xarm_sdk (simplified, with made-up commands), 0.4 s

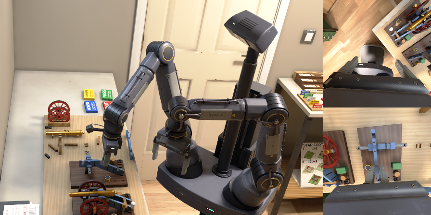R 352 -351 93, 8 -7 -99, -70 -71 -1, 14. L 372 -65 251, 0 0 -100, 0 -100 0, 110. Base. Camera 1512 482 1208, -76 -41 -50, -54 83 14
right.set_servo_cartesian([352.5, -350.9, 93.4, -179.7, -6.1, -44.7])
right.set_gripper_position(109)
left.set_servo_cartesian([371.7, -65.2, 251.3, -179.9, 0.1, 0.0])
left.set_gripper_position(850)
base.move(0.0, 0.0, 0.0)

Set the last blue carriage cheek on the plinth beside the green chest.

right.set_servo_cartesian([347.8, -350.9, 129.7, -179.9, -5.4, -49.7])
left.set_servo_cartesian([371.5, -64.7, 251.4, -179.9, 0.1, 0.0])
